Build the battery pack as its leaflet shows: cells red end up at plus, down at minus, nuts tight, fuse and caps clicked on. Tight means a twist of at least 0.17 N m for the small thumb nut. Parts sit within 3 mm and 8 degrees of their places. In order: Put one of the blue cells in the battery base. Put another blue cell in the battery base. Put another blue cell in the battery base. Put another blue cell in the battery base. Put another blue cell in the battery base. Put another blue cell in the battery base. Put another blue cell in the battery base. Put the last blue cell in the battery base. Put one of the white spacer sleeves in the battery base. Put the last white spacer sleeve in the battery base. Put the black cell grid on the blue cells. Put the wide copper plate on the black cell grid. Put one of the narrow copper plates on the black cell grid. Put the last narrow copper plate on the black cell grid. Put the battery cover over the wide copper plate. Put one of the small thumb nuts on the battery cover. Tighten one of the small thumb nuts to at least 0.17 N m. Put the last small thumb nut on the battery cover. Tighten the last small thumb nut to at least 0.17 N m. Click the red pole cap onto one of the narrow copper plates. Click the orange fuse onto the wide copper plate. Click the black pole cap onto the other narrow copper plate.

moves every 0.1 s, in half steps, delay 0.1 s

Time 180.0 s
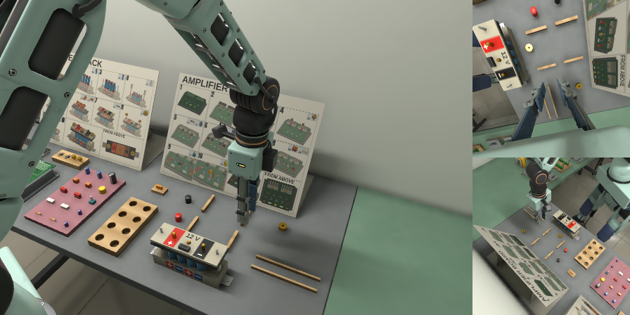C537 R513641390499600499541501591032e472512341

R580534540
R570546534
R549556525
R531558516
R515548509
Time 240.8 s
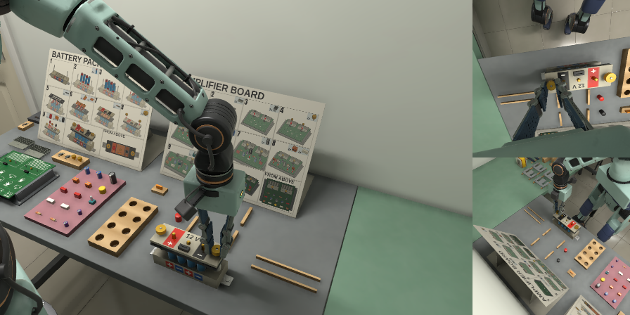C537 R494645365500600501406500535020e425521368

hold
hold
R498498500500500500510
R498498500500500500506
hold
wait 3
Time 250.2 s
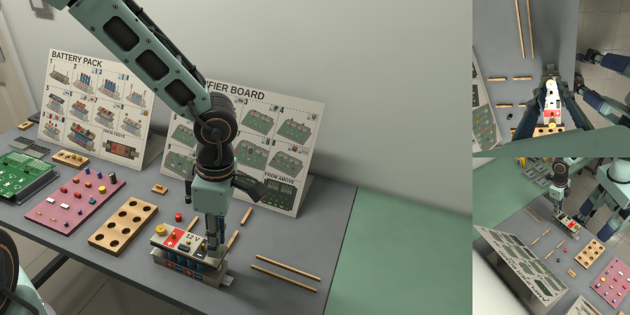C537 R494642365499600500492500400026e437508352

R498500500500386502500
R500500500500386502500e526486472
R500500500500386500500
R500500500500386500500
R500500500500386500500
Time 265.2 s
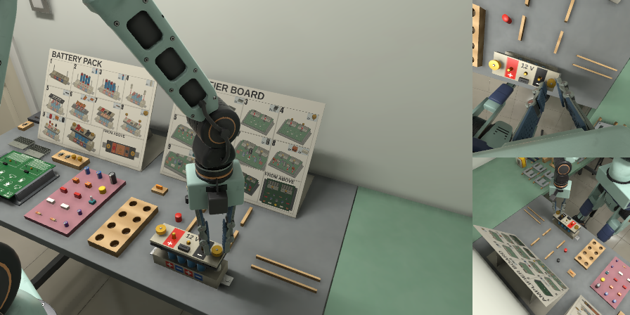C537 R494642365501600500596500528026e450502339

R500500500500386502500
R502500500502386500500
R500500500502388500500e517496481
R500500500500386500500
R500502500500400500500
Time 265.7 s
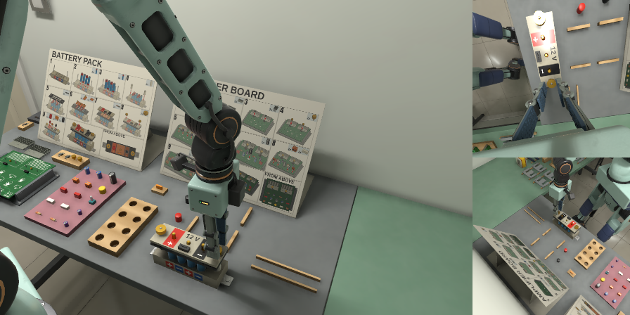C537 R495642365501600501523499597026e456500333

R500508500500422500500
R498512500500452500500
R500514500
R500508500502496500484
R500504500
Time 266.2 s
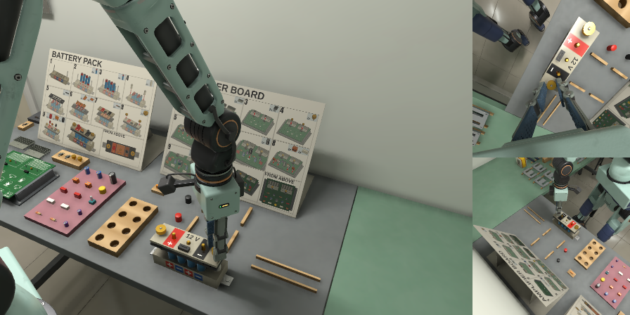C537 R495645365501600500462500593026e460501331

hold
hold
hold
hold
R500500500498526500500
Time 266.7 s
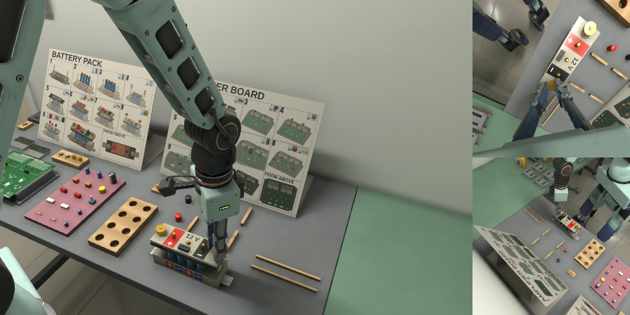C537 R494645365501600501462499592020e461501331

R500500500498568500500
R500500498498596500500
R500500498500604500500e477504525
R500500498500604500500
R500500498498604500500
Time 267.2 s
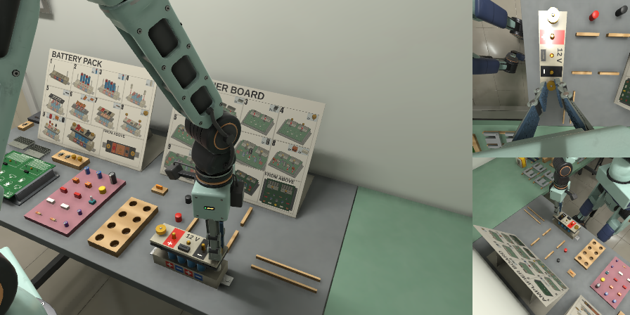C537 R494645365501600501524499597020e457502335

R500500498498606500500
R500500498498606502500
R500500498500606502500e475508525
R500500498498604500500
R500500498498604500500
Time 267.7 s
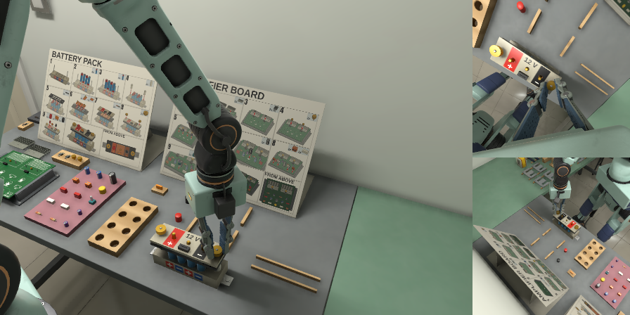C537 R494645366500600501594500533020e451503341

R500500498498606500500
R498500498500606500500
R498500498500606500500
R498500498500604500500e470514530
R498500498500604500500
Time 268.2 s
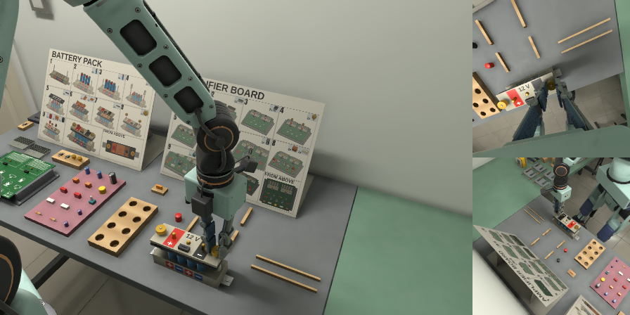C537 R495645366500600501579501438020e445505347

R498500498500604500500
R498500498498606500500
R498500498498594500500
R498500498500570500500e475516523
R498500498500552500500
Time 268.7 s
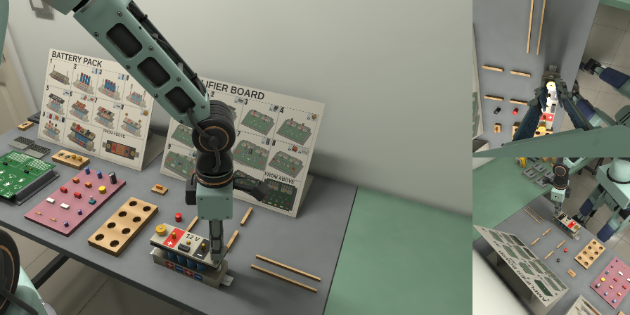C537 R494645366500600501496501400020e437509355

R498500498500546500500
R498500498500540500500
R498500498500528500500
R500500500500492500500
hold
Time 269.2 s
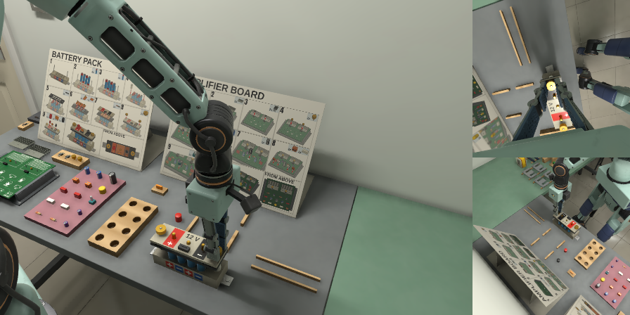C537 R494645366501600501458501409020e434512358

hold
hold
hold
R500500500500520500500
R500500500500540500500
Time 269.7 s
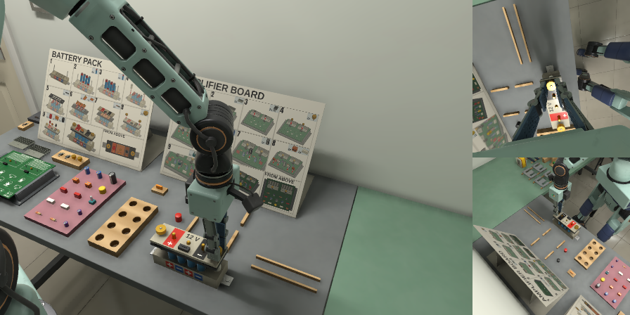C537 R494645366501600501462501407020e434511357

R500500500500532500500
R500500500500514500500
hold
hold
R500500500500524500500
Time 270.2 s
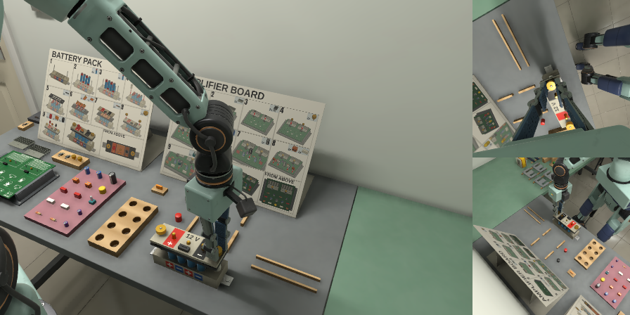C537 R494645366501600501447501415020e433513359

R500500500500544500500e485514515
R500500500500534500500
hold
hold
R500500500500502500510
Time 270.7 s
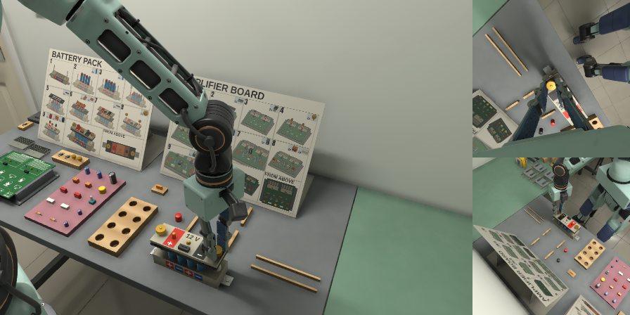C537 R494645366501600501431501428020e431514361

R500500500500502500506
hold
hold
R500498500
R500488500
R498476502
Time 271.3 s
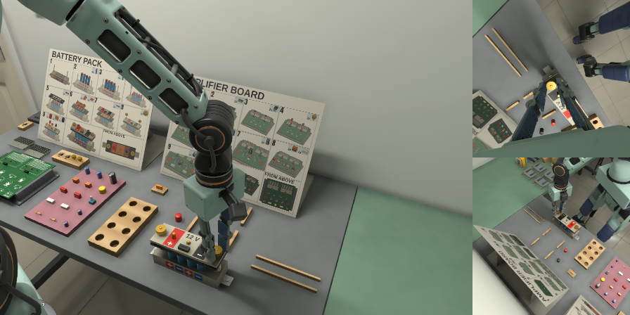C537 R494645366501600501430501429026e431514361

R491476515
R478484533500498500503
R465490558500494500500
R452494575500492500500e450512509
R447498583500490500500e449518513
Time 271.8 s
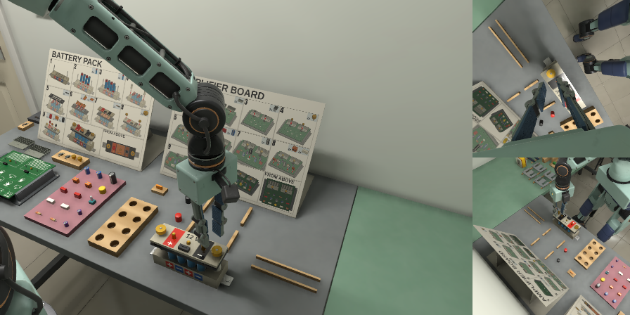C537 R490640373501600501431501427029e424513359

R445500585500486500500e455518511
R445506585500484500500e463520512
R447516583500486500500e467526518
R448530577500486502500e475534525
R458544566502488502500
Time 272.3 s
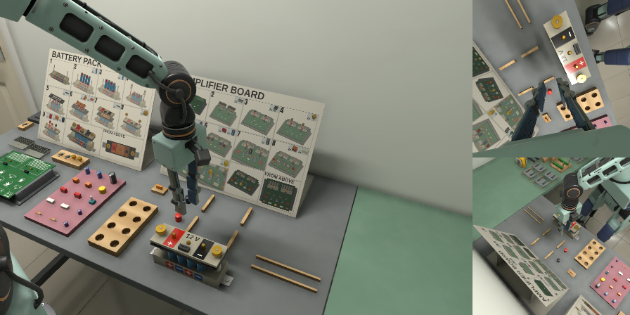C537 R475641396501600500441501419029e412519363

R471556548502490500500
R482560529502492500500
R491552515
R498536504502498500500
R500518500
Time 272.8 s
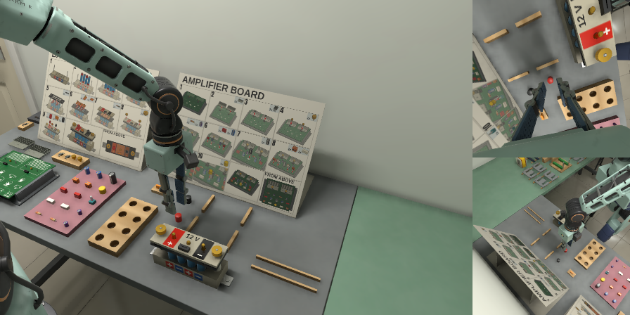C537 R467655407501600500448500415029e410529371

hold
hold
R500500500
R500502500
R502514500
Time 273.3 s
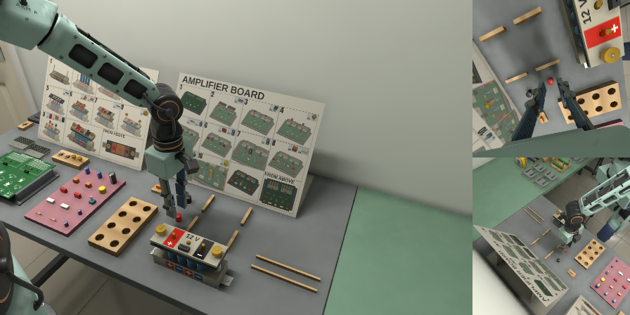C537 R467658407501600501448501414029e411530372

R502528502500502500500
R502530502
R502524500
R500514500
hold
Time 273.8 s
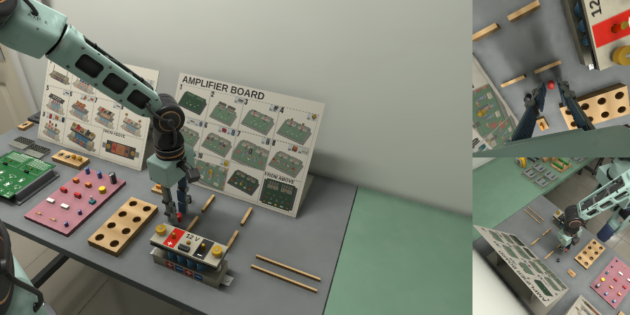C537 R468664407501600500447501415029e413533374

R500500500
R500498500500500500471
hold
R500500500
hold
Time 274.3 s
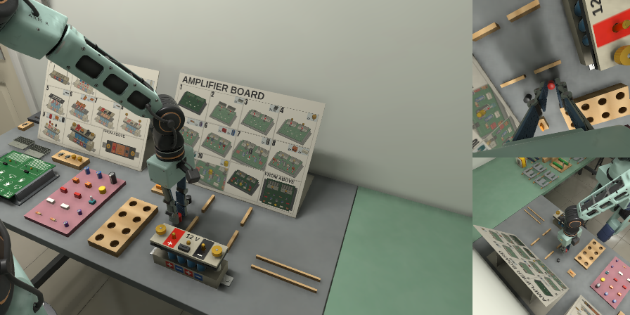C537 R467664407501600501447501415017e413533374

hold
hold
R500498500
R500480500e492494494
R500458498e487480485
R500434494500496500500e488462471
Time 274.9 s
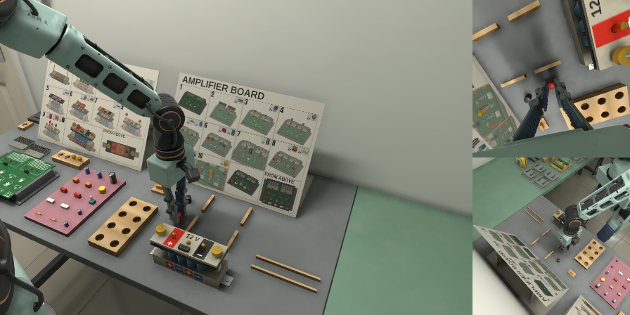C537 R468662407501600501447501415016e412533374

R501416488500494500500e488450459
R503412476498494500500e489446453
R504420462498492500500e493446450
R505442448498492500500e497452452
R504460434498492500500e503454454
